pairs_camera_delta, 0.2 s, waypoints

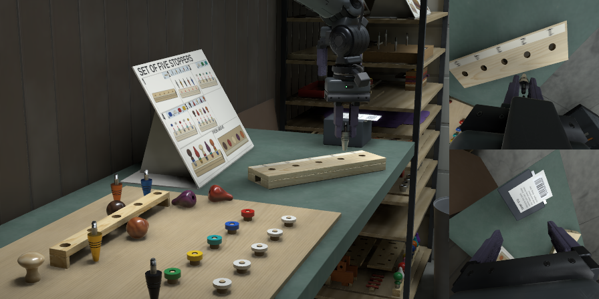R 308 -208 1878, 1 97 23, 75 15 -64, 94. L 276 -41 1586, 0 97 23, 100 0 1, 22. Base. Camera 439, -1 -97 -23

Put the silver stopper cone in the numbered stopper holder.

R: position x=+0 y=+0 z=+0 rotation rx=+0.0 ry=+0.0 rz=+0.0 | L: position x=+30 y=-11 z=+40 rotation rx=+0.1 ry=+0.9 rz=+0.2 grip=-22 | base forward=+0 left=+0 turn_left=+0.0
